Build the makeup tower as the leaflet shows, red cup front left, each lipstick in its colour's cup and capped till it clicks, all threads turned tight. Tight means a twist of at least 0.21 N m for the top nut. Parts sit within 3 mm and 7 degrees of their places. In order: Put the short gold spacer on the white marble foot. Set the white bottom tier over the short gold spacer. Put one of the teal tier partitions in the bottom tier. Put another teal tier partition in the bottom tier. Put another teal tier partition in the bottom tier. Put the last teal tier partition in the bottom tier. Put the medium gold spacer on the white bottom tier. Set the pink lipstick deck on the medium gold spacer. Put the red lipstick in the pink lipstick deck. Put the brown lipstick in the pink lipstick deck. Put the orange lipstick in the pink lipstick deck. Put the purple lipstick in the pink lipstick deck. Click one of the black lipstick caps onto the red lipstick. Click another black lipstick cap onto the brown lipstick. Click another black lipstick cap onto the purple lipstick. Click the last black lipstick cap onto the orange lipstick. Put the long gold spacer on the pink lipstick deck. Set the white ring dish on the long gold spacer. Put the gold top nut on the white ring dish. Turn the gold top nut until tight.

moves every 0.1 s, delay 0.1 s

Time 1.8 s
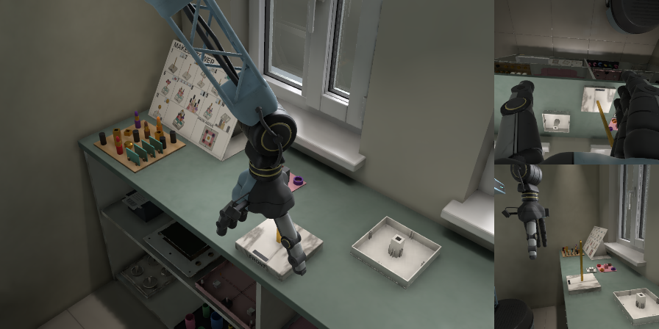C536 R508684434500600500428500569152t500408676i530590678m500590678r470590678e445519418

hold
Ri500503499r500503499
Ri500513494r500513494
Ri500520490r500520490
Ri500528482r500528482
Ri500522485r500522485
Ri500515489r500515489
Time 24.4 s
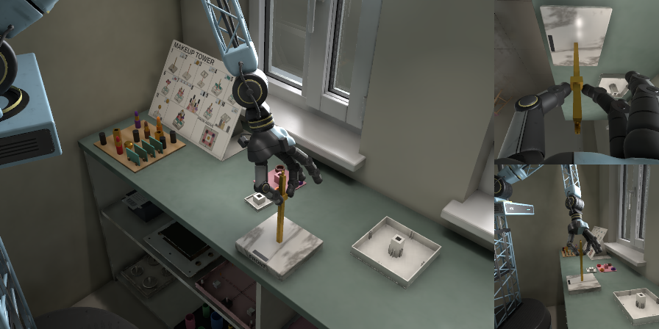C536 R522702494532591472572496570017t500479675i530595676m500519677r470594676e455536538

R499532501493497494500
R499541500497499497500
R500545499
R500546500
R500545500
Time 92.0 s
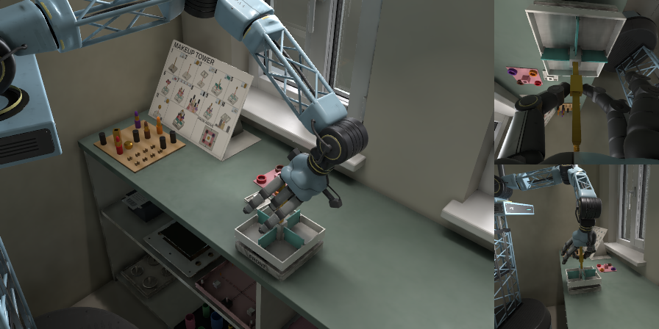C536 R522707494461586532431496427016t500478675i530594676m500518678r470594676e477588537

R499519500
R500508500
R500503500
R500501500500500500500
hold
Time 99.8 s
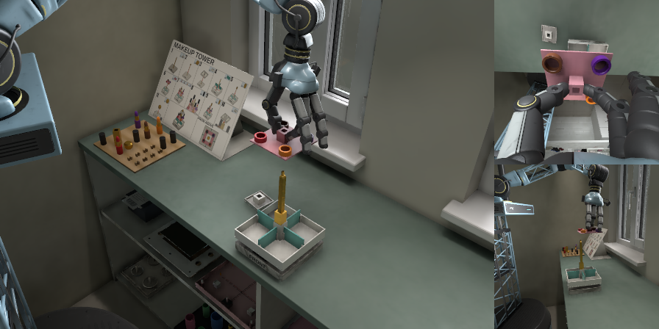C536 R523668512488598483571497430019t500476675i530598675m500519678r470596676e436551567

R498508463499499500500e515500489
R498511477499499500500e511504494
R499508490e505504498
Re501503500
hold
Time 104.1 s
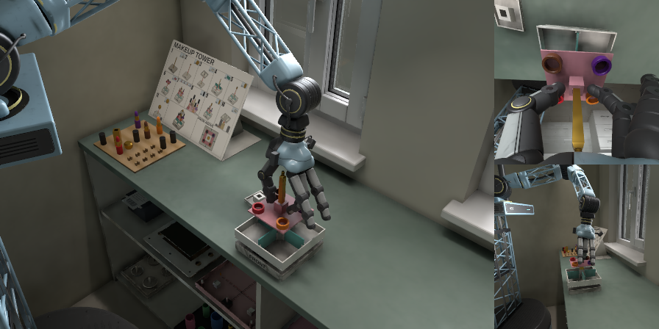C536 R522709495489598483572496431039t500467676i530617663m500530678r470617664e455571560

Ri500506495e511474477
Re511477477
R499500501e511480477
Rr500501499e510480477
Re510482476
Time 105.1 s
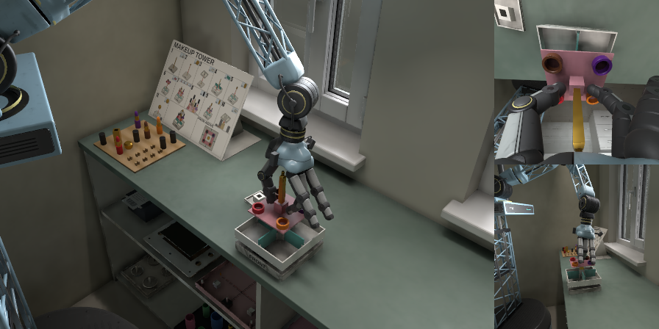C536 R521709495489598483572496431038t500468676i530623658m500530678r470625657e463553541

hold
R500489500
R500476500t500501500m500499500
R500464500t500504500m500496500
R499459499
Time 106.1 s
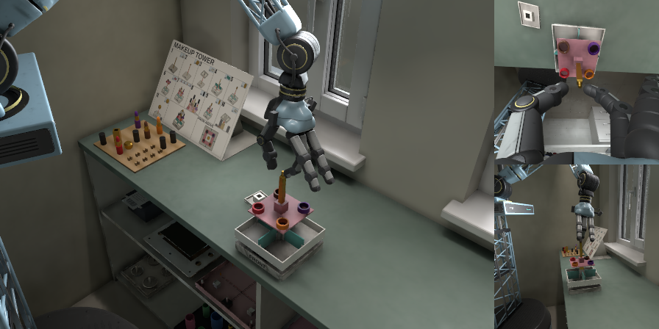C536 R520680497489598484572497431026t500473675i530620661m500523677r470623658e451534541

R463475531t500500501i500505495m500499500r500501500e460475516
R455485537500499501500i500503497m500504501r500501499e458477518
R452495539i500503497
R451503541500498500500
R451507541500496500500i500503497m500502501
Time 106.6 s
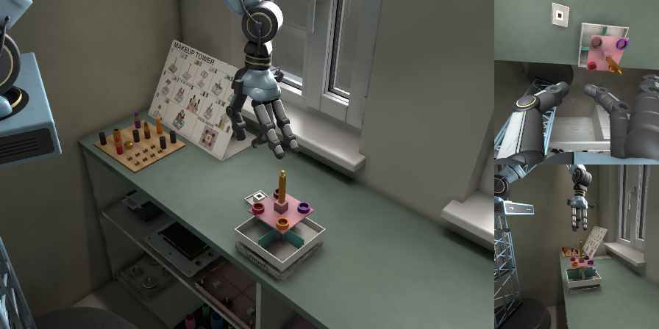C536 R499671514489598484573497431026t500474676i530617664m500523677r470621660e431522549

R451511540501495500500i500505496r500503497
R452513540502495499500r500503497
R453516540502495499500i500505496r500503497e468496514
R453517539501495499500i500505496r500503497
R453519539501495499500i500504496r500503497
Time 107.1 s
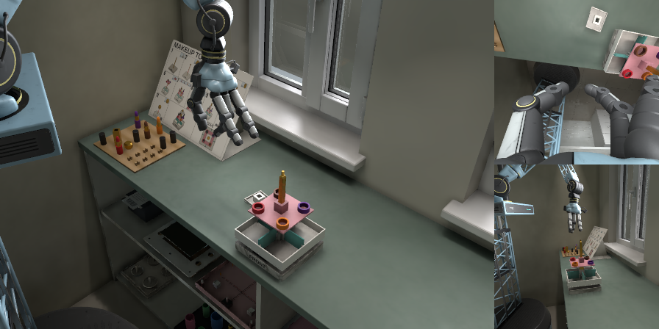C536 R474678536493599485578496438028t500474676i530621661m500525678r470618663e412517556

R453519538502494499500r500503497
R454520537503494499500i500504496
R454521538503494499500i500503497r500505496
R454522538502494499500r500506495e476508514
R454523538502493499500e475510515
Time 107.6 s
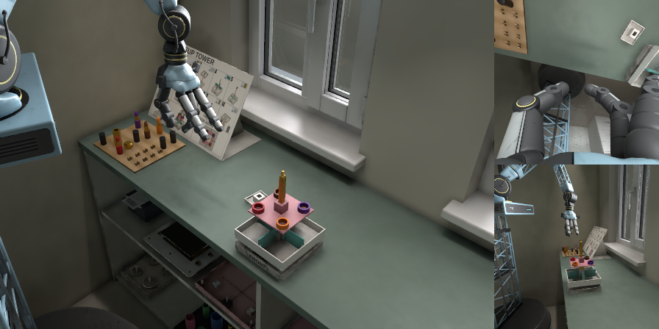C536 R449689556497599487584496447028t500474676i530621661m500525678r470617664e399518563

R454524538503493499500i500503497r500505496e478511515
R455524537503493499500r500505496
R455525537503493499500i500503497r500505496
R455525537503493499500i500503497r500504497
R455526537503493499500i500503497
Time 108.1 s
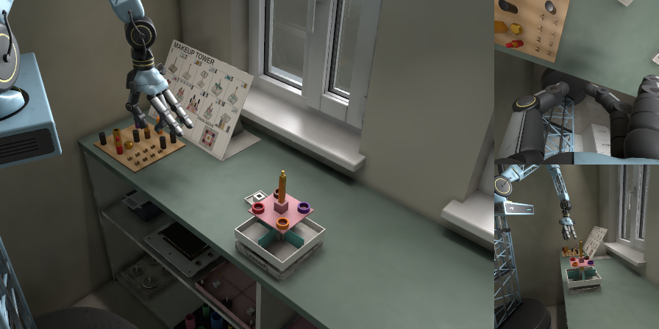C536 R426702577501600490591495458028t500474676i530619662m500525678r470623659e385525572

R456526537504493499500i500503497
R456527536504492499500i500503497
R457526536504492499500
R459526533503493499500i500505496
R462524530503494500500
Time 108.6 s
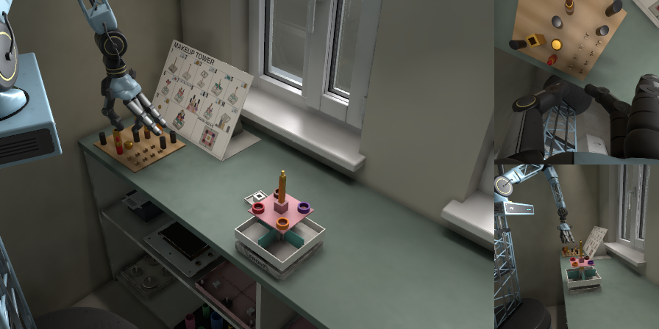C536 R403716596504600496595495470028t500474676i530616665m500525678r470624658e372535581

R472519524503495500500
R481513516502497500500i500505496
R491507507501498500500i500505496
hold
hold
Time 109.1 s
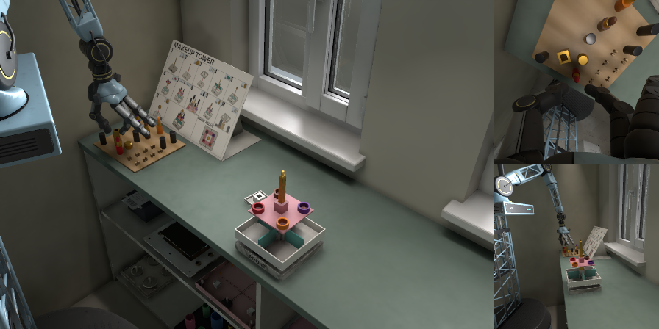C536 R392724605505600498597495477028t500474676i530623659m500525678r470624658e363544586

R501499500
R500501500
R501508500
R503516499
R503522499
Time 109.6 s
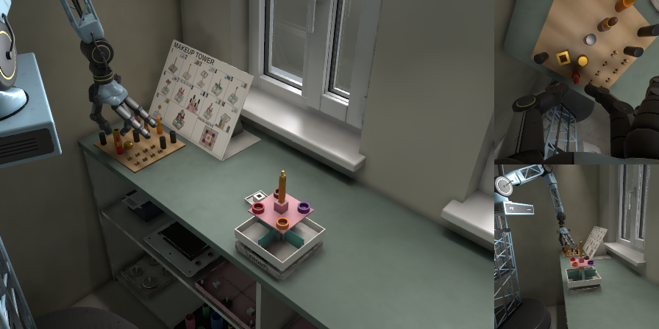C536 R392726605504600499597495477028t500474676i530625657m500525678r470624658e365545586

R502524499t500502500m500498500
R500520500t500505500m500495500
R500514500m500495500
R500507500t500505500m500495500
R500503500t500505500m500495500
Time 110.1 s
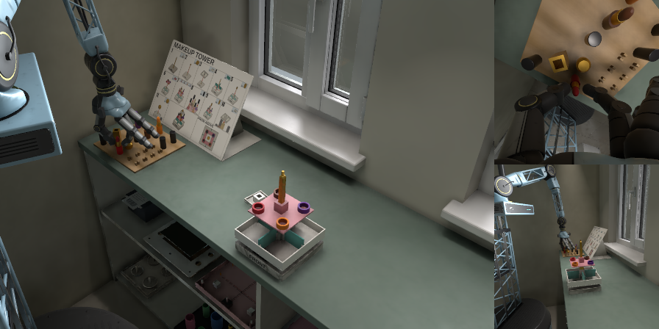C536 R393736605504600498597495477020t500477676i530625657m500521678r470624658e371553590

Rt500505500m500495500
Rt500505500m500495500
Rt500505500m500494500
Rt500504498i500499501m500494497r500500499
R501498499t500507496i500494505m500487494r500497503
R503491497500502500500t500511494i500493506m500482491r500493506
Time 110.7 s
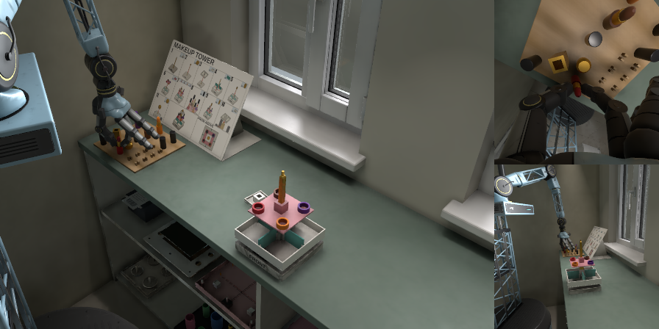C536 R393736605504600499597495477011t500482677i530625657m500516679r470623658e372554591

R507481493500504500500t500511495i500493506r500492507
R517475481500508500500t500511496i500492506m500483493r500491507
R528474470500513500500i500492506r500492506
R537475461500517500500i500492506r500494504
R541475458500519500500i500492505
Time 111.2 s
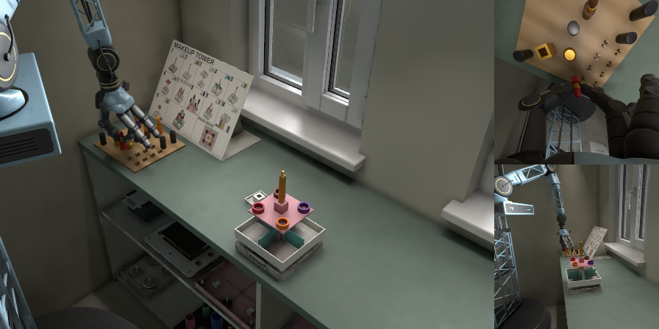C536 R399727598504600498594495466009t500483675i530614666m500515677r470612667e379544586

R542476456500520501500i500492505
R543477456499520501500r500497502
R544478455499520500500i500494503r500495503
R542479456499520500500
R543480455500520500500i500495502r500498501
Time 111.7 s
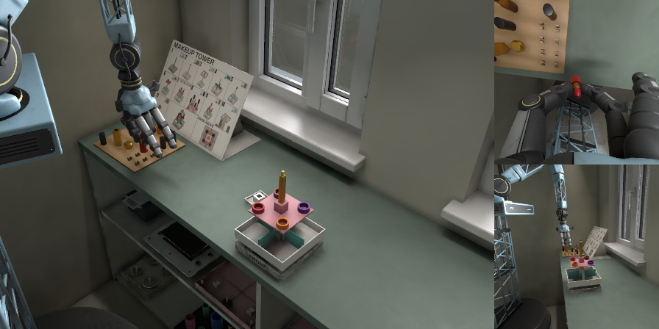C536 R421714575504600497576496435009t500483675i530604672m500515677r470606671e407530570

R544481455500520500500i500495502r500498501
R544482455499521500500i500495502r500498501e520485475
R543483456499520500500e510488482
R544483456499520500500e508490484
R546484455500520500500i500498501r500498501e508493487
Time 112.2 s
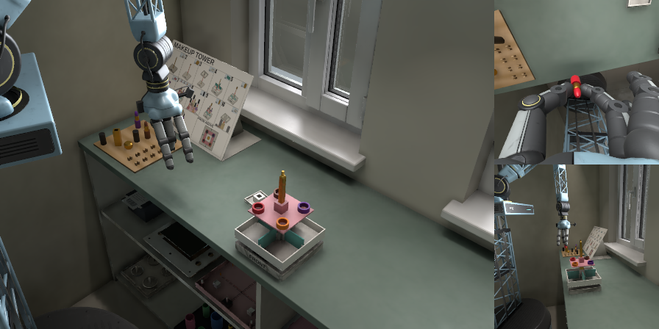C536 R444704552502600496547496412009t500483675i530596675m500515677r470602673e424521554

R546484455500520500500e508496490
R545485456499520500500e509499492
R546486456499520500500e511502493
R546488455499520500500r500498501
R547489456499520499500
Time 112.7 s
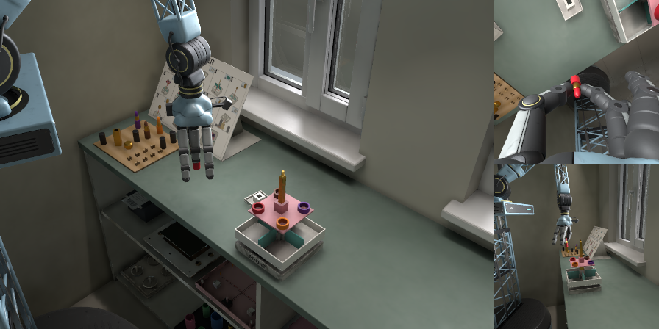C536 R468696528500600496511496401009t500483675i530595676m500515677r470601674e430519546

R547490457499520499500
R548492457500520499500
R548495457500519500500
R547500461499517500500e528523496
R543505468499514499500e527526498
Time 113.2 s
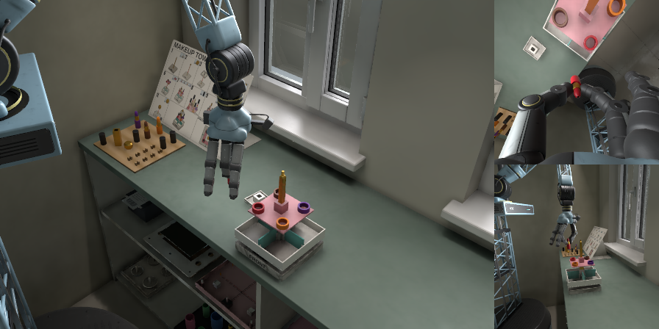C536 R492691505498600496475496403009t500483675i530594676m500515677r470599675e442525541

R533511479499510499500
R522512487500506499500
R510509495
hold
hold
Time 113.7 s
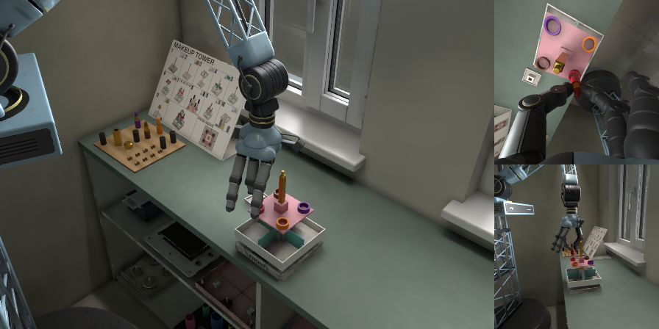C536 R507696494498600496460495409009t500483675i530594676m500515677r470599675e453535540

hold
hold
hold
R499505501498500500500
R499511502496500500500
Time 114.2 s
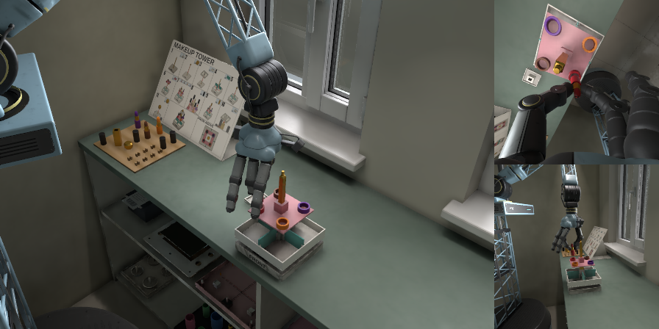C536 R507696494498600496460495408009t500483675i530594676m500515677r470599675e452535540

R499514502
R500513500
R500511498
R500510500
R500507502
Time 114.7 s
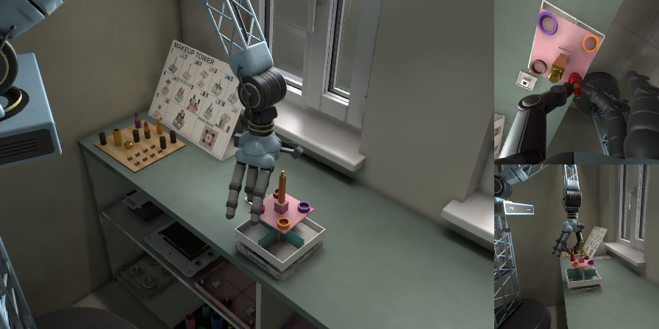C536 R507702494498600492460492409009t500483675i530594676m500515677r470599675e454540543

hold
R500500499
hold
Rt500508497m500488495r500499500
R500499500t500503499m500496499
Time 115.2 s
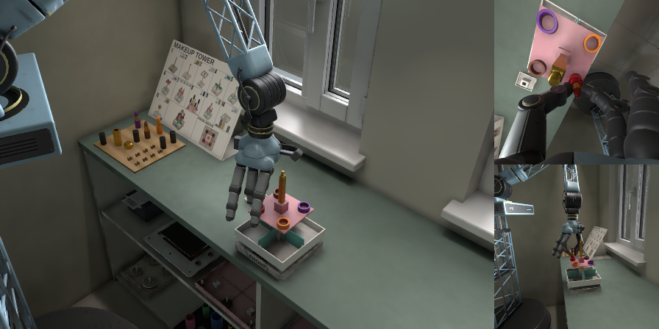C536 R507704495498600492460492409009t500483675i530594676m500515677r470599675e455541542

Rt500499500m500501500r500501500
Rr500501500
Rt500499500
Rt500499500m500500499
Rt500497500m500502500
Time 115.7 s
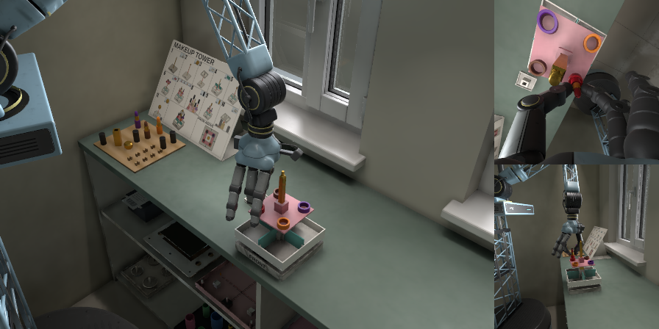C536 R507704495498600492460492409013t500481676i530594676m500517678r470599675e455541542

Rt500492500i500510495m500507500r500508495
Ri500519489m500507500r500514492
Rt500495500i500522487m500505500r500515491
R500499500i500519487r500514490
R500490500i500512491r500509493
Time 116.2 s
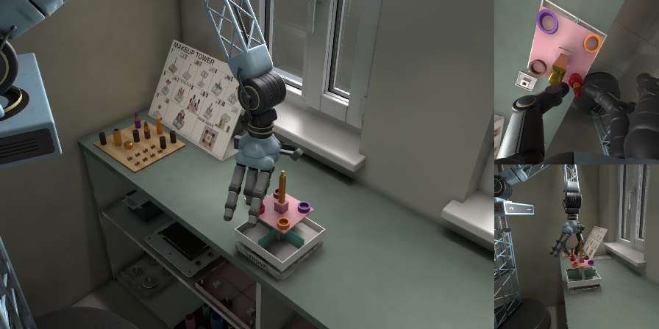C536 R507704495498600492460492409026t500474676i530613666m500524678r470613666e455541542

R499479501i500508494m500501500
R494472509500498500500i500505496r500506495
R486471519500496500500
R476479533500494500500r500505496
R468489544500494501500i500502498r500505496e463485522
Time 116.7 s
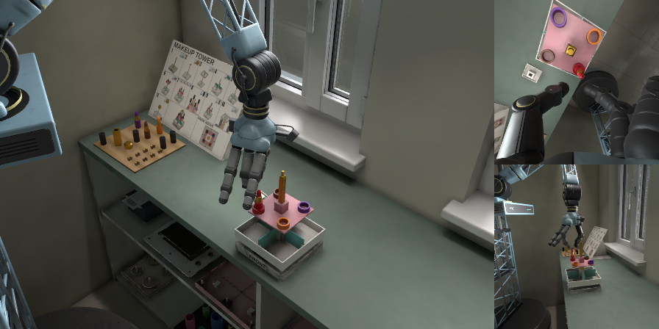C536 R503692500499600493464493407027t500474676i530622659m500525678r470619662e447533544

R464498550500494501500i500504496r500505496e462491526
R463503552500494501500r500503497e463494525
R463505552501495500500e465495523
R463507551501495500500e465497522
R463508551500495500500e466499521
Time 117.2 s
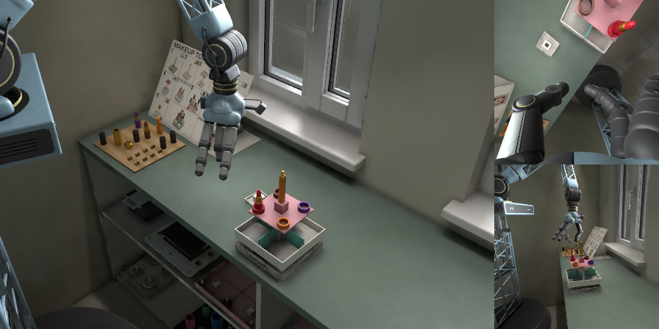C536 R485692527500600493473493404027t500474676i530622659m500525678r470624658e428527556

R462509551500495501500e466502521
R463509551501495501500e466503521
R463511551501495500500
R464512551501495500500
R464512551501495500500
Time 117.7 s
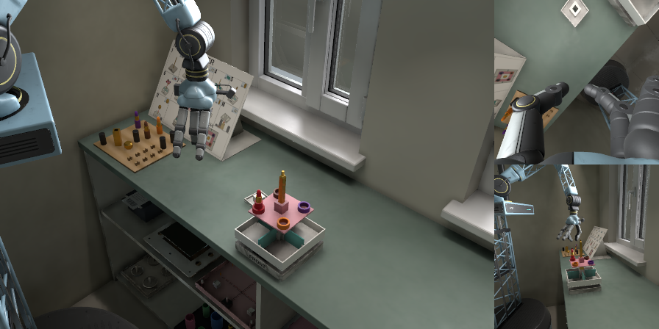C536 R465697554500600493482493402027t500474676i530622659m500525678r470624657e409528568

R464512551501495501500
R464513550500495500500
R464514550500495500500e461515519
R463514551501495500500e462516517
R464514550501495500500e465517515
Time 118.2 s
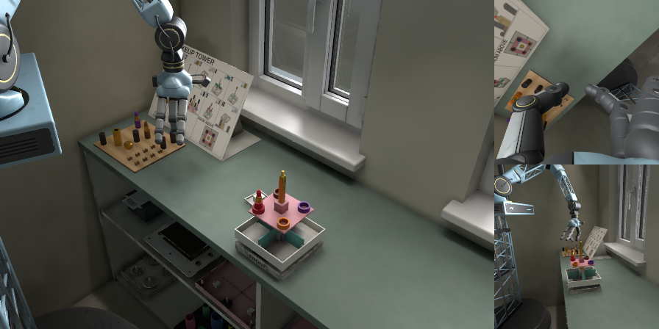C536 R447704581500600493491493401027t500474676i530622659m500525678r470624657e390535579

R464515550501495500500e466518514
R464516550501495501500e467520514
R464517550501495501500e468522513
R465518549501495500500e469522511
R466519548502495500500e471526511
